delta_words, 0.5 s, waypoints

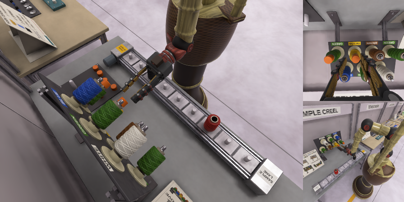R -88 549 361, -72 26 -64, 67 2 -74, 49. Base. Camera 820, -2 86 50, 100 2 0

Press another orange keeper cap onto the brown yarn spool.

R left 85 down 83 away 122 tipaway 26 ccw 2 tipright 22 B500500500
